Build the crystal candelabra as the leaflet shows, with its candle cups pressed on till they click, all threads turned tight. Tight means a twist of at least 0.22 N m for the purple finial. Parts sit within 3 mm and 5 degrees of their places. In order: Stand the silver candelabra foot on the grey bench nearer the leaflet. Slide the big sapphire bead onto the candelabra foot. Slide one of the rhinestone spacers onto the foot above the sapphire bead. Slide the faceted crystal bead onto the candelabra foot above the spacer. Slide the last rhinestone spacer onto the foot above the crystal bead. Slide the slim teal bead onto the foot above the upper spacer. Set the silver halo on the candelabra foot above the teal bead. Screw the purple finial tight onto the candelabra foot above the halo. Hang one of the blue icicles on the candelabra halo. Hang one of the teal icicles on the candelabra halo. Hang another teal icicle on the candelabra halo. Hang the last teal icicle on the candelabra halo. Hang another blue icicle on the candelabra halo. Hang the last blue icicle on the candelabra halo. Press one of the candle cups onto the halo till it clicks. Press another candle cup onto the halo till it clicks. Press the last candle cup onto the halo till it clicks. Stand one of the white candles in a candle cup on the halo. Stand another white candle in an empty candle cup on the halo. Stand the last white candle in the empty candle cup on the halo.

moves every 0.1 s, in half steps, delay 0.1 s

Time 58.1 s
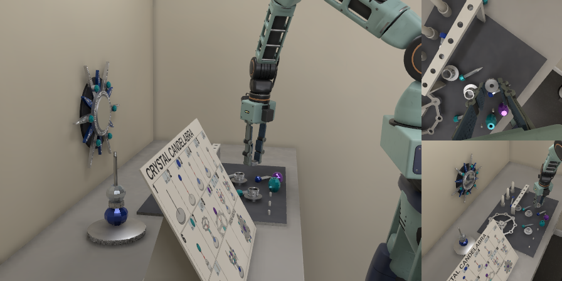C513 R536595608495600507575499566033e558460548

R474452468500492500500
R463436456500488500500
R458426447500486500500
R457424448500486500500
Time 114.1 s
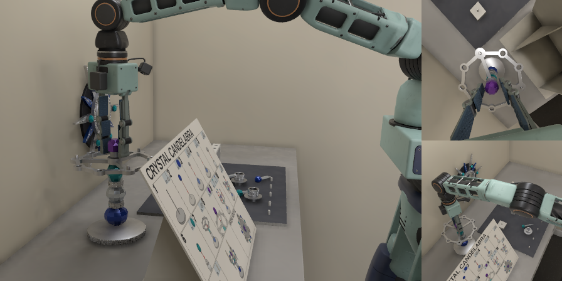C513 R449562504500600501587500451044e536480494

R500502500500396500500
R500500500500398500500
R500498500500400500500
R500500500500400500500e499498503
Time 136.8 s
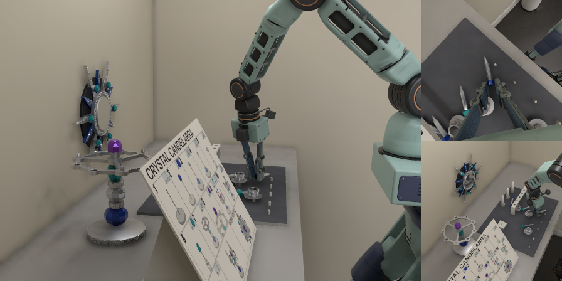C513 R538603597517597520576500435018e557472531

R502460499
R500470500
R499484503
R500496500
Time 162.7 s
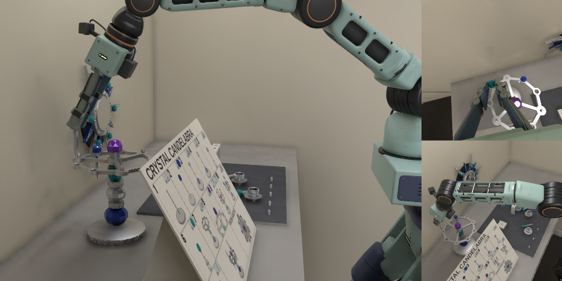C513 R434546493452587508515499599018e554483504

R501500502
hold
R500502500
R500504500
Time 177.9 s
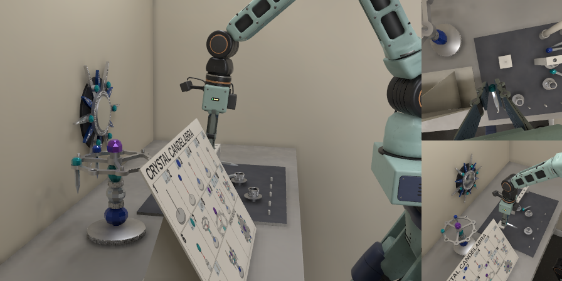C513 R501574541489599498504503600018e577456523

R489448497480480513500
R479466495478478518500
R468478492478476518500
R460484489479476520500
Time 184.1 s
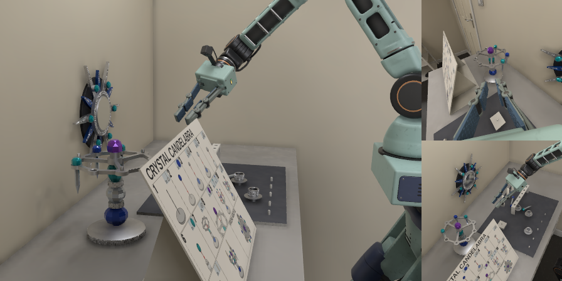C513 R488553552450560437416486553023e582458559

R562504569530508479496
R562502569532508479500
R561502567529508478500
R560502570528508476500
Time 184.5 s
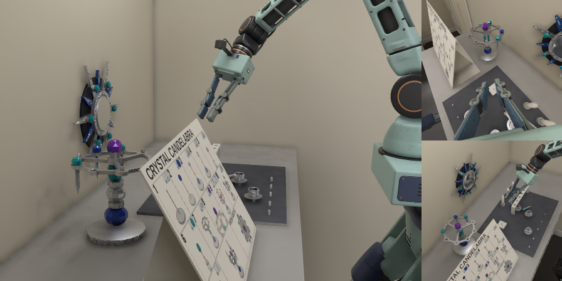C513 R502553568457579457418486556019e591451552

R560504570527510474500
R561502567527510474500
R562502569524510473500
R560504570523510472500
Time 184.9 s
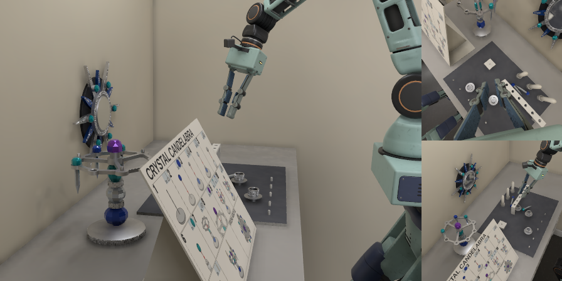C513 R516553582470592477420489559019e596449548

R555510564522508470500
R535528554521504471500
R515550542517502473500
R495574532513500477500e425534513
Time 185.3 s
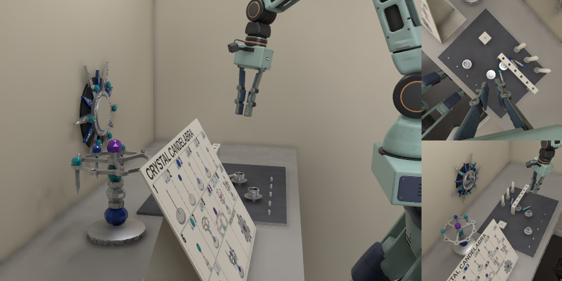C513 R527556596489599493422495562019e594449547

R478588523509496486500
R469598519
R469602519501500497500
R472598520
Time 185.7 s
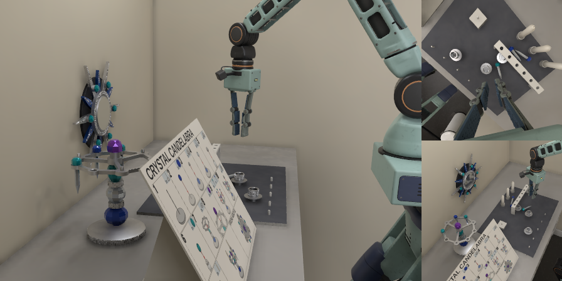C513 R524574602501600500421501561019e578458552

R474588516
R480564513
R486542508
R493518504
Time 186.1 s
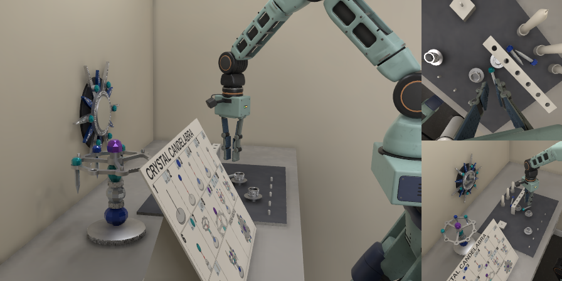C513 R519593606502600499421502561019e567469559

R500506500
hold
hold
R500514500501500502500
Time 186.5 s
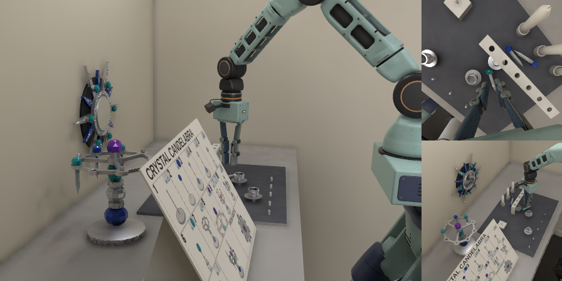C513 R518596606501600500421501561019e566470559

R500530500501498502500
R502544499
R500548500
R500538500501500502500
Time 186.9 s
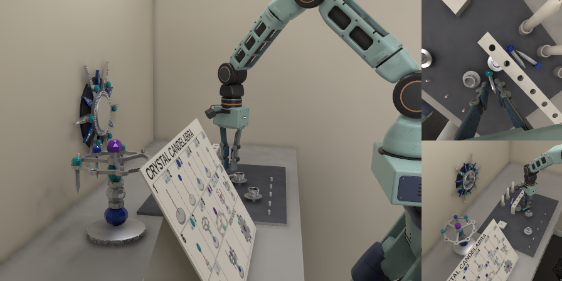C513 R518602606500600500420500560019e564472561

R500522500
R500510500
hold
hold
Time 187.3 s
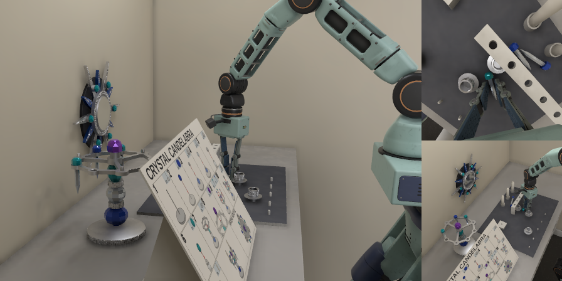C513 R518608606500600501420499560019e563475563

R500500500500500500481
hold
hold
hold
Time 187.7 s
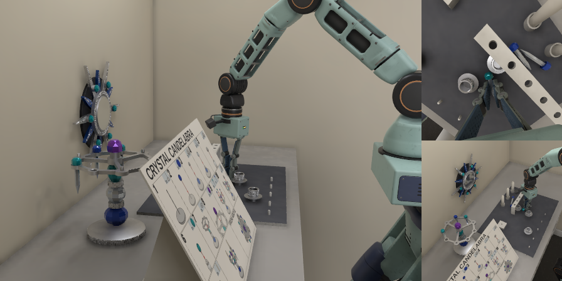C513 R518608606500600501420500560009e563475563

hold
hold
R500494500
R500486500
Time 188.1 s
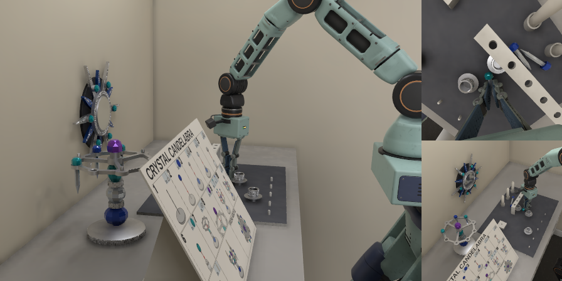C513 R518608606500600501420500560008e563475563

R500472500
R500458500e510480481
R500454500e510480481
R499462498e511482487
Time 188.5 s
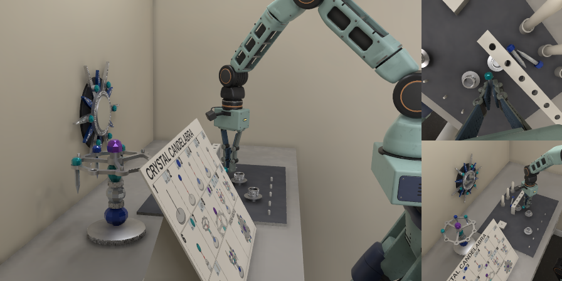C513 R518600606499600501420499560008e564472560

R500480500e509490495
R500492500
hold
hold
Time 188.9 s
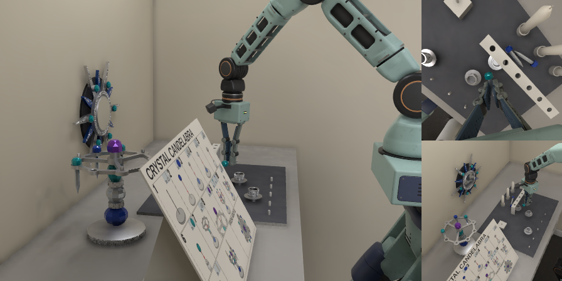C513 R518596606500600501420499561008e566469559

hold
R507502510500506500500
R517504523500512500500
R531506540500520500500
R542508553502528499500
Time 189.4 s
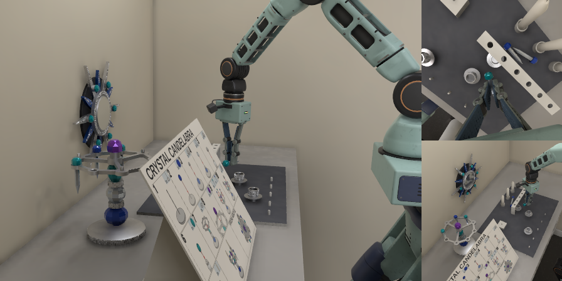C513 R520597608500600501423499564008e567470560

R548510560502532499500
R545514558500532500500
R533522546500524500500
R522532529502516499500
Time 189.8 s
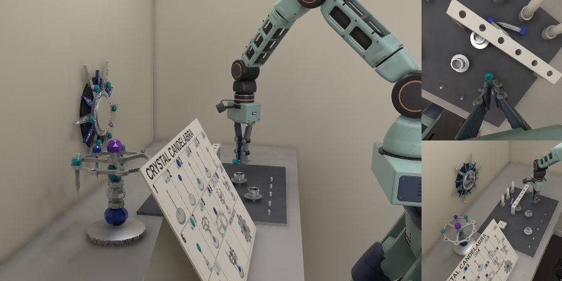C513 R529599621500600501440500580008e568471566

R512534514
R504532503
R500522500500500500500
R500512500
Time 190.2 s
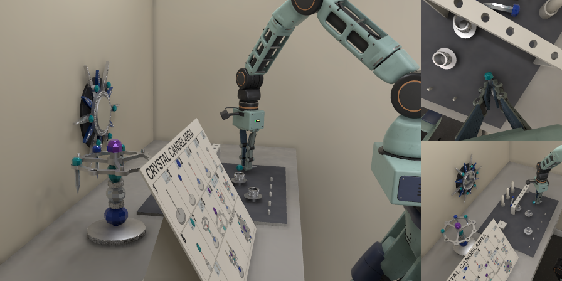C513 R532606624501600501446499584008e566475570

hold
hold
R500500500500500500526
hold
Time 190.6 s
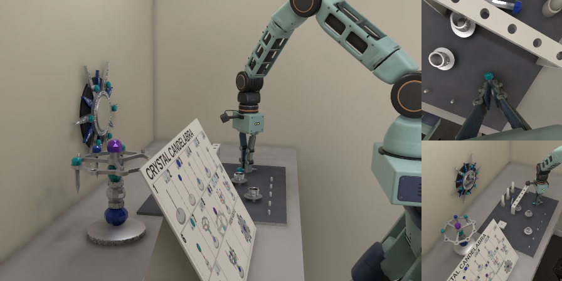C513 R533608624501600501446499584008e566476570

R500494500
R500484500
R496468497
R490456494501500497500
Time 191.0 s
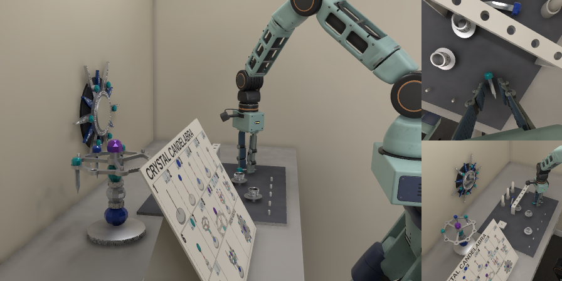C513 R532606625501600501446499584034e566475570

R476454485503500494500
R464462476504500491500e476498456
R465476478504500491500
R473488483503500494500
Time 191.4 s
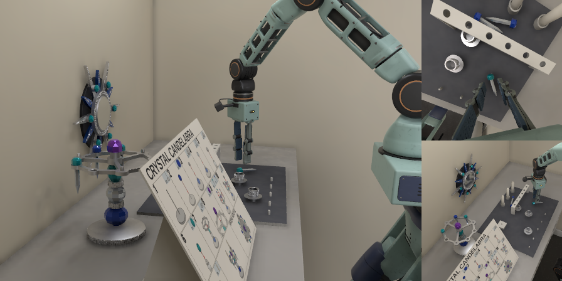C513 R528597622505600503446500584034e565473563

R486496491503500496500
hold
hold
hold
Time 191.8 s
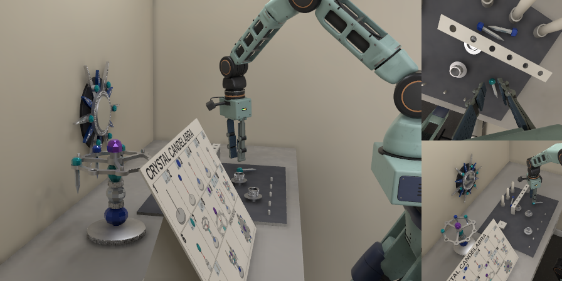C513 R524595619508600505446500584034e562474559

R500516500
R501532502
R504546503499502498500
R504548503
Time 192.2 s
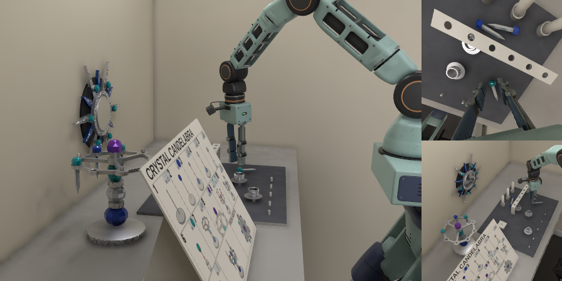C513 R524600619508600505446500584034e561475560

R503540501
R503524501
hold
R500502500
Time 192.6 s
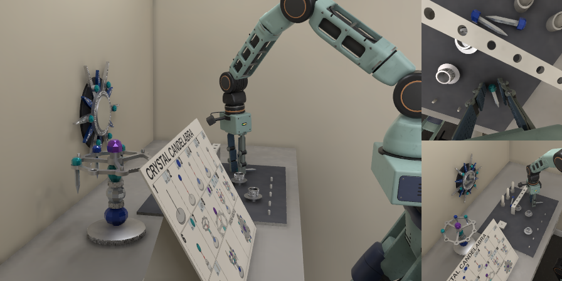C513 R525607620509600505447501585034e559480563

R500500500500500500480
hold
R500500500
hold
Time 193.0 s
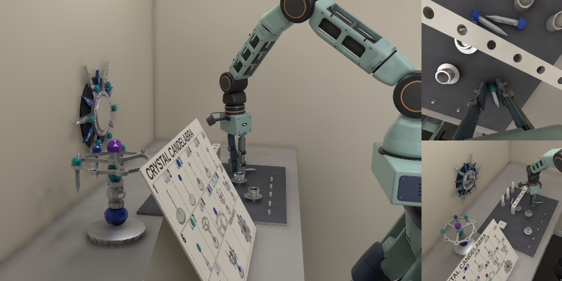C513 R525607620509600505447501585021e559480563

hold
hold
R500498500500500500494
R500492500
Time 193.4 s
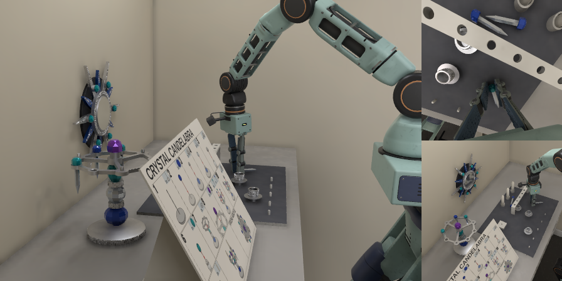C513 R525607620509600505447501585018e559480563

R500480500
R500464500
R500454500
R500460500
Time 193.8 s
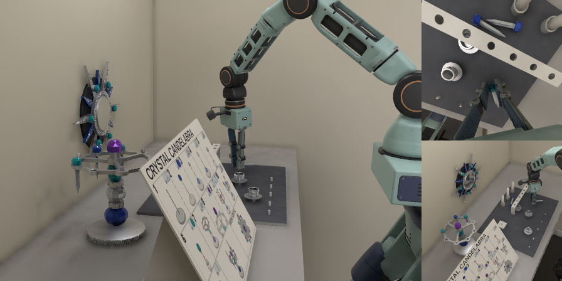C513 R525601620508600505447500585018e560477562

R500470500
R500484500
R500494500
hold
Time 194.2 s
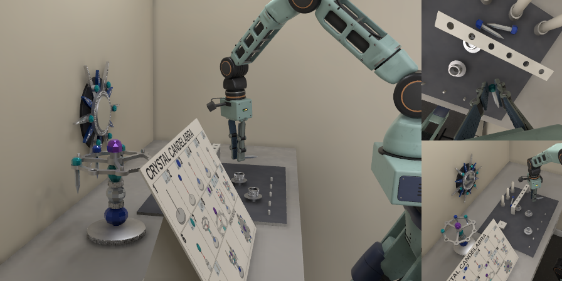C513 R525596620509600505447501585018e563474560

hold
R495488491497498504500
R490472481496496509500
R484448466491492514500
R479430452487490518500
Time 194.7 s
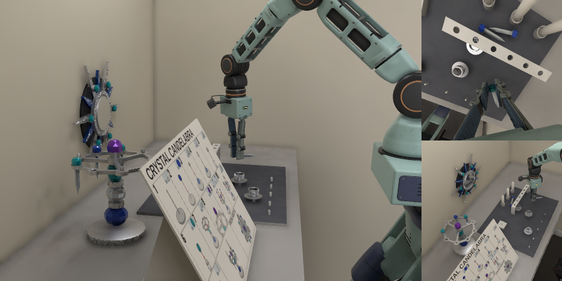C513 R524593618505600503445500584018e565471560

R474418443482488521500
R472412440481486524500e556454486
R472412440480486522500
R470410439480488522500
